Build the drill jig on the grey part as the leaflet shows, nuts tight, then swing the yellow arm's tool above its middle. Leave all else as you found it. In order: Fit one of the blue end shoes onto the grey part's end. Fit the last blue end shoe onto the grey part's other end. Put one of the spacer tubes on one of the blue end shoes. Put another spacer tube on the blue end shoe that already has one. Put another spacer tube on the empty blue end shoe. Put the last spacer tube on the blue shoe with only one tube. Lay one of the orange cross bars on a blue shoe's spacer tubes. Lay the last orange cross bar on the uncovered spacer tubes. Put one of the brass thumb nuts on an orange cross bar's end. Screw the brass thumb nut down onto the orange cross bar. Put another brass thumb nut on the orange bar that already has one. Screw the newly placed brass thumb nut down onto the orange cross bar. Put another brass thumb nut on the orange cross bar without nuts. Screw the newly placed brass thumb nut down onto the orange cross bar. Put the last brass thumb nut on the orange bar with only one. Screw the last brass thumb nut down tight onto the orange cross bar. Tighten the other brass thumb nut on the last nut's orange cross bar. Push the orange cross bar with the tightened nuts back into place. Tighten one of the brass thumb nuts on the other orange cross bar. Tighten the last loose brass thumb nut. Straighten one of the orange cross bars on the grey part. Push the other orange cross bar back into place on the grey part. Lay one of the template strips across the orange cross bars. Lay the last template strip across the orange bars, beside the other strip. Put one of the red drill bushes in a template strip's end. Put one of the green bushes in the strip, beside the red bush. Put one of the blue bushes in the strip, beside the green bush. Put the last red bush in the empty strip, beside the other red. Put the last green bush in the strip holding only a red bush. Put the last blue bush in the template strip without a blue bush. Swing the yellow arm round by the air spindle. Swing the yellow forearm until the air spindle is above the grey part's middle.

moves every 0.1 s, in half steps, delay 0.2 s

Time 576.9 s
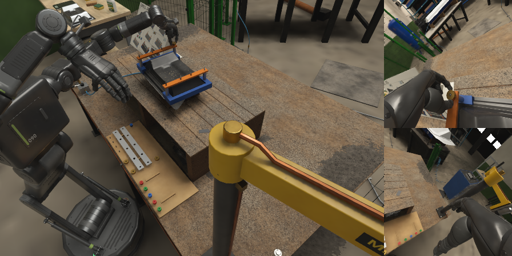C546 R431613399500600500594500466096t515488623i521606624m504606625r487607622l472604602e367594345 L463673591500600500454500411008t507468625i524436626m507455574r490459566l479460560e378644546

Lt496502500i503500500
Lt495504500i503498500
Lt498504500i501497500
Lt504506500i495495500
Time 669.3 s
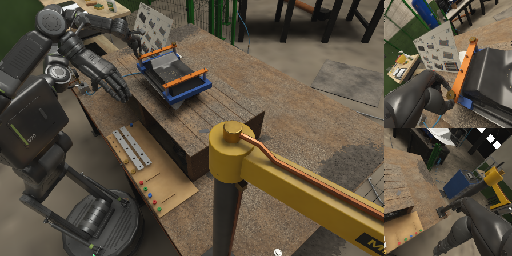C546 R431612399500600500594500466096t515488623i521606624m504606625r487607622l472604602e367593346 L415672561501600501485501401010t510470624i521435626m507455569r490458562l478459556e333612544

Lt497489499i502510498
Li501509498
Lt496499500i503502500
Lt495502500i504499500
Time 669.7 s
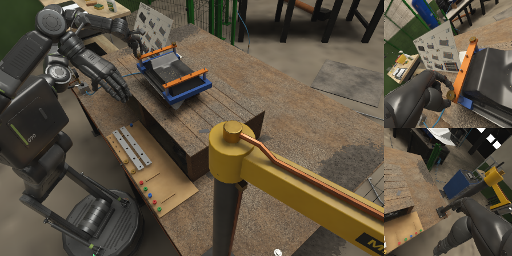C546 R431613399500600500594500466096t515488623i521606624m504606625r487607622l472604602e367593346 L415672561501600501485501401003t502465624i528439626m507455569r490458562l478459556e333612544

Lt497503500i502497500
Lt504506500i496494500
Lt512508500i489492500
Lt516507500i485494500
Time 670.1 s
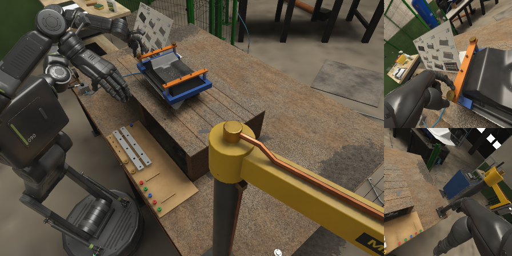C546 R431612399500600500594500466096t515488623i521606624m504606625r487607622l472604602e367593346 L415673561501600501485501401007t500468625i530436626m507455569r490458562l478459556e333612544

Lt513503499i489498499
Lt507498499i495503499
Lt502493499i499507499
Lt500491499i500509499
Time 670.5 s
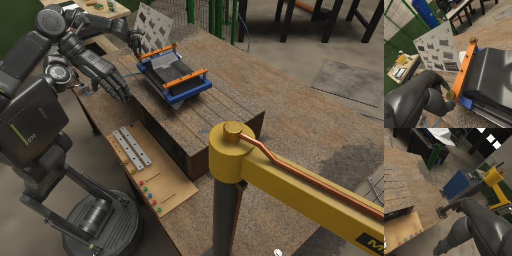C546 R431612399500600500594500466096t515488623i521606624m504606625r487607622l472604602e367593346 L415673561501600501485501401015t517473624i515432625m507455569r490458562l478459556e333612544

Lt499493499i501508499
Lt498493499i502507499
Lt497493499i503507499
Lt495492498i504508498
Lt494491498i506509498
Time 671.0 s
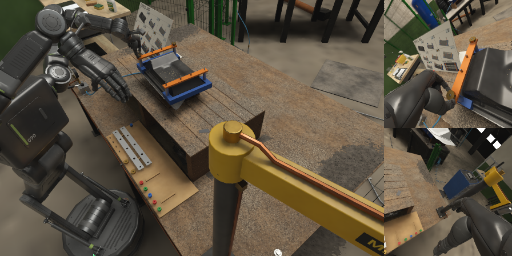C546 R431612399500600500594500466096t515488623i521606624m504606625r487607622l472604602e367593346 L415672561501600501485501401011t515470625i516434626m507455569r490458562l478459556e333612544

Lt494490498i506509498
Lt495489499i505510498
Lt497489499i503510498
Lt498490499i501510498
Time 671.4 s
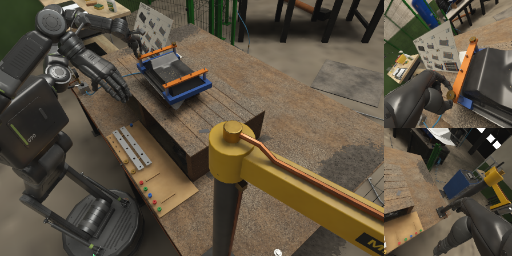C546 R431612399500600500594500466096t515488623i521606624m504606625r487607622l472604602e367593346 L415672561501600501485501401007t507468624i525437626m507455569r490458562l478459556e333612544

Lt496497500i502503500
Lt495501500i504500500
Li503498500
Lt501505500i499495500
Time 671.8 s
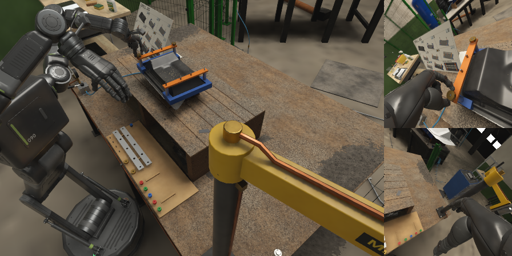C546 R431613399500600500594500466096t515488623i521606624m504606625r487607622l472604602e367593346 L415672561501600501485501401003t500465625i530440626m507455569r490458562l478459556e333612544

Lt509508500i492492500
Lt515508500i486493500
Lt515505499i486496499
Lt509500499i492501499
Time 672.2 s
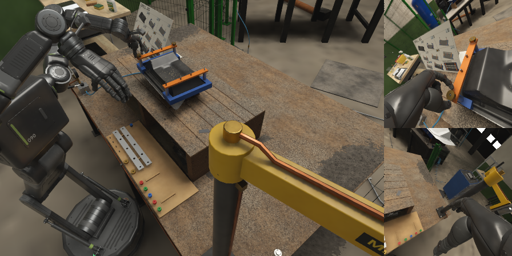C546 R431612399500600500594500466096t515488623i521606624m504606625r487607622l472604602e367593346 L415673561501600501485501401014t508472625i523432626m507455569r490458562l478459556e333612544

Lt504495499i498506499
Lt501491499i501509499
Lt499492499i501508499
Lt498493499
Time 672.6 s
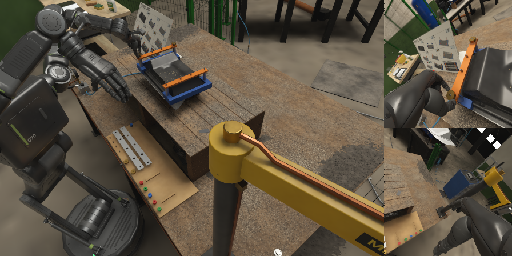C546 R431612399500600500594500466096t515488623i521606624m504606625r487607622l472604602e367593346 L415673561501600501485501401011t517471624i515434625m507455569r490458562l478459556e333612544

Lt497493499i502507499
Lt496493499i504508499
Lt494492498i505508498
Lt494491498i506509498
Lt494490499i505510498
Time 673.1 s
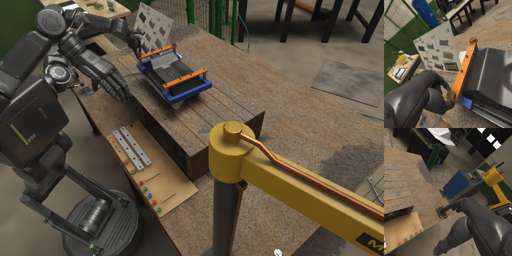C546 R431612399500600500594500466096t515488623i521606624m504606625r487607622l472604602e367593346 L415672561501600501485501401010t513470625i519435626m507455569r490458562l478459556e333612544

Lt496489499i504510498
Lt498489499i502510498
Lt497496500i503504500
Lt496499500i503501500
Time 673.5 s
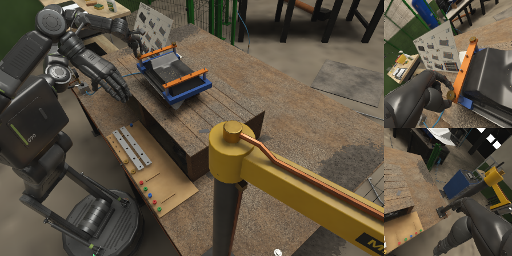C546 R431612399500600500594500466096t515488623i521606624m504606625r487607622l472604602e367593346 L415672561501600501485501401004t504466625i528439626m507455569r490458562l478459556e333612544

Lt495501499i503499499
Lt499503499i501497499
Lt505507500i495493500
Lt513509500i488492500
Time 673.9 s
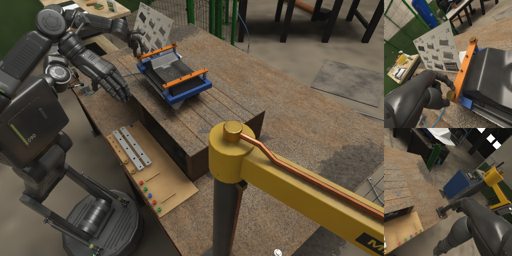C546 R431613399500600500594500466096t515488623i521606624m504606625r487607622l472604602e367593346 L415673561501600501485501401004t499466624i531439625m507455569r490458562l478459556e333612544

Lt515507500i485494500
Lt512502500i490499500
Lt506497500i496504500
Lt502492499i500508499
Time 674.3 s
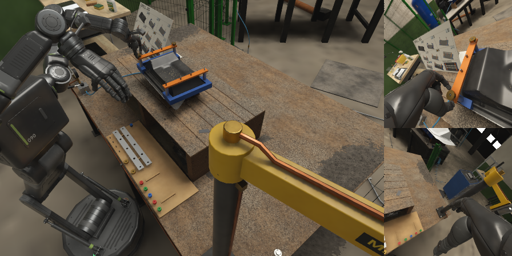C546 R431612399500600500594500466096t515488623i521606624m504606625r487607622l472604602e367593346 L415673561501600501485501401016t515474624i516431625m507455569r490458562l478459556e333612544

Lt500491499i500509499
Lt498493499
Li502507499
Lt497493498i504507498
Lt495492498i505508498
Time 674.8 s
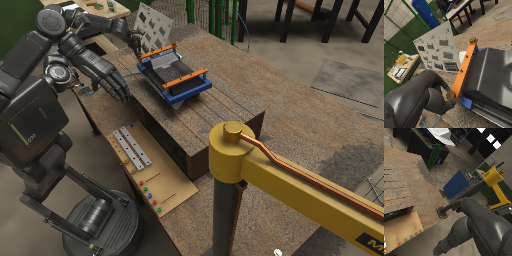C546 R431613399500600500594500466096t515488623i521606624m504606625r487607622l472604602e367593346 L415672561501600501485501401011t516471625i515434626m507455569r490458562l478459556e333612544

Lt493491498i505508498
Lt493490498i505509498
Lt495489499i505510498
Lt497489499i503511498
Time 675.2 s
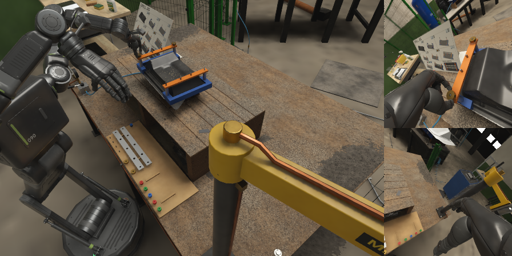C546 R431612399500600500594500466096t515488623i521606624m504606625r487607622l472604602e367593346 L415673561501600501485501401009t508469624i523436626m507455569r490458562l478459556e333612544

Li501510498
Lt497498500i503502500
Lt495501500i504499500
Lt497502500i503498500
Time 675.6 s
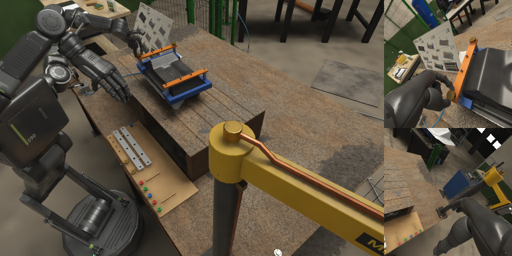C546 R431612399500600500594500466096t515488623i521606624m504606625r487607622l472604602e367593346 L415672561501600501485501401003t502465625i529440626m507455569r490458562l478459556e333612544

Lt502506500i497495500
Lt510508500i490492500
Lt515508500i485493500
Lt514504499i488497499
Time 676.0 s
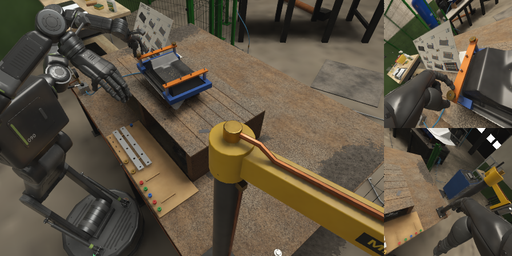C546 R431613399500600500594500466096t515488623i521606624m504606625r487607622l472604602e367593346 L415673561501600501485501401011t503470625i527434626m507455569r490458562l478459556e333612544

Lt508499499i493502499
Lt503494499i498506499
Lt501491499i501509499
Lt499492499i501508499
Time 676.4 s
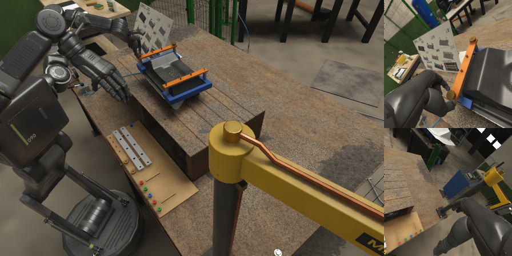C546 R431612399500600500594500466096t515488623i521606624m504606625r487607622l472604602e367593346 L415673561501600501485501401013t517472624i515433625m507455569r490458562l478459556e333612544

Lt498493499
Lt497493499i502507499
Lt496493498i504508498
L499500497t495492498i505508498
Lt494491498i505509498
Lt495491499i505509498
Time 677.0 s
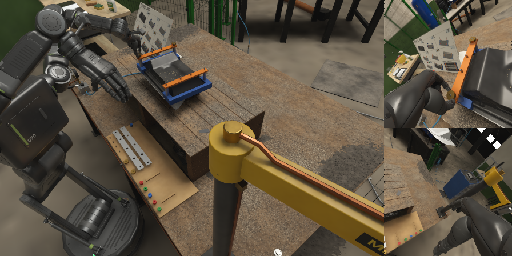C546 R431612399500600500594500466096t515488623i521606624m504606625r487607622l472604602e367593346 L415672561501600501485501401011t514470624i518434626m507455569r490458562l478459556e333612544

Lt496490499i503510498
Li502509498
Lt497498500i503503500
Lt496501500i503500500
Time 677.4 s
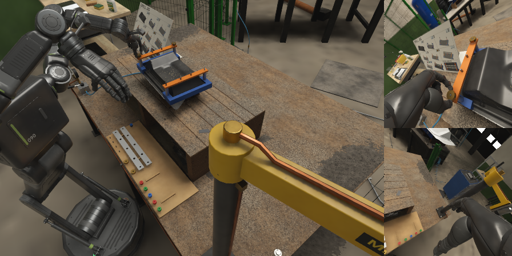C546 R431612399500600500594500466096t515488623i521606624m504606625r487607622l472604602e367593346 L415673561501600501485501401006t506467625i525437626m507455569r490458562l478459556e333612544

Lt496503500i503498500
Lt500504500i500496500
Lt506506500i494495500
Lt512506500i488495500
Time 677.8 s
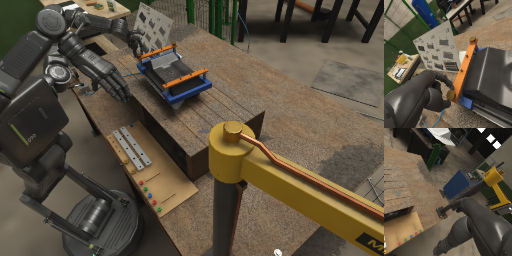C546 R431613399500600500594500466096t515488623i521606624m504606625r487607622l472604602e367593346 L415673561501600501485501401008t501468625i529436626m507455569r490458562l478459556e333612544

Lt513504500i487496500
Lt509500499i492500499
Lt504495499i497505499
Lt501492499i500509499
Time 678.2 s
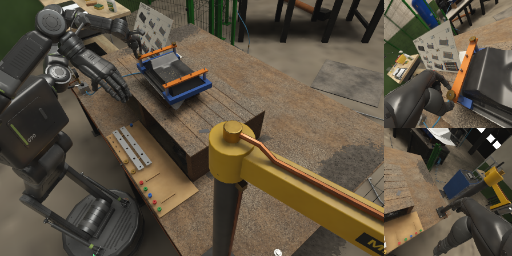C546 R431612399500600500594500466096t515488623i521606624m504606625r487607622l472604602e367593346 L415673561501600501485501401017t515474625i516430626m507455569r490458562l478459556e333612544

Lt500492499i501509499
Lt499493499
hold
Lt498494499
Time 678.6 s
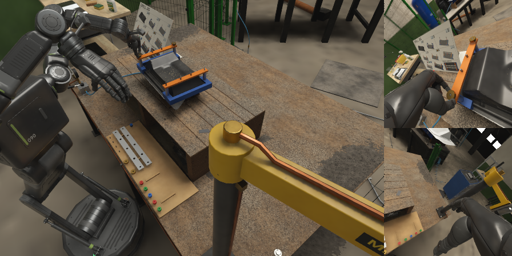C546 R431612399500600500594500466096t515488623i521606624m504606625r487607622l472604602e367593346 L415673561501600501485501401011t516470624i515434626m507455569r490458562l478459556e333612544

L501498498i502507498
Lt498494498i503507498
Lt497493498
Li502507498
Li502507499
hold
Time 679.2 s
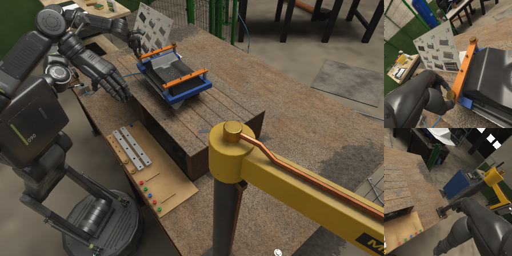C546 R431612399500600500594500466096t515488623i521606624m504606625r487607622l472604602e367593346 L415673561501600501485501401011t514470624i517435625m507455569r490458562l478459556e333612544

Lt498501500i501498500
Lt498504500i501496499
Lt499504500
Lt502503500i499497500
